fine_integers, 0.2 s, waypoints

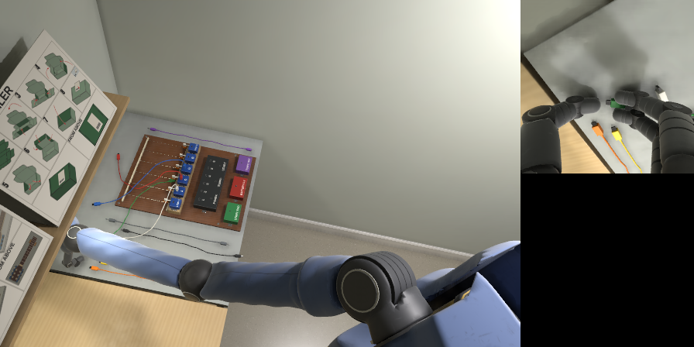R 679 -879 5, -5 10 -99, -89 -46 0, 19, tips 0 -22 159, 15 20 160, -15 19 159. Base. Camera 505 -137 1557, -32 -45 -83, -90 42 12
67915,-87867,523,-26316,15925,1537,1886,0,-2173,15872,1517,1978,15984,-1517,1949,15935,0,0,0

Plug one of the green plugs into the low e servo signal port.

68096,-88332,886,-26336,15928,1459,1913,0,-2163,15876,1517,1994,15987,-1517,2006,15977,-7,0,0
